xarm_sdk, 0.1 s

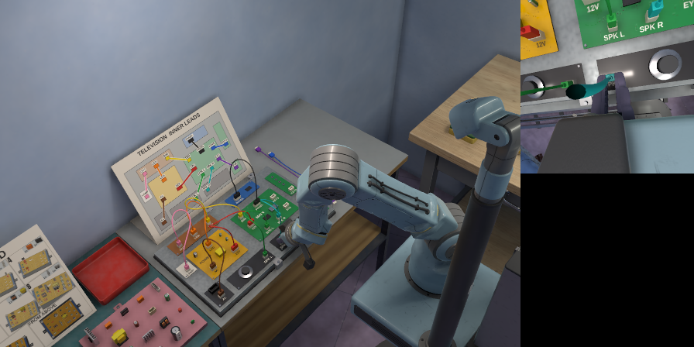R 449 192 59, 62 1 -78, 1 -100 0, 10. Base. Camera -267 877 1343, 53 -46 -71, -71 -70 -7
arm.set_servo_cartesian([449.2, 192.1, 58.8, -179.8, -38.4, 0.3])
arm.set_gripper_position(119)
base.move(0.0, 0.0, 0.0)

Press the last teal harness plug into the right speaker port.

arm.set_servo_cartesian([449.3, 192.1, 51.9, -179.9, -37.9, 0.3])
arm.set_gripper_position(3)
